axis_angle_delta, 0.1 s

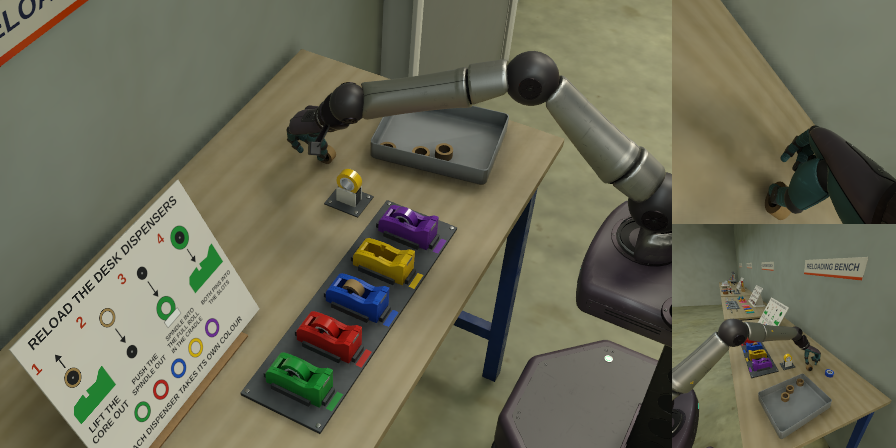R 768 117 26, 0 -25 -97, 100 0 0, 21, tips 15 22 125, 15 72 126, 7 43 74, -10 40 66, -21 39 60. Base. Camera -68 1479 1440, 34 -61 -72, -87 -49 0

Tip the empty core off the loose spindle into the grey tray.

position: -1.7 0.4 2.0; rotation: 1.00 0.02 0.00 6.6; gripper: 1.5; thumb: -0.1 0.3 0.0; index: 0.0 -0.3 0.0; middle: 0.0 0.0 0.0; ring: 0.0 0.0 -0.1; little: 0.0 0.0 0.0
base: 0.0 0.0 0.0
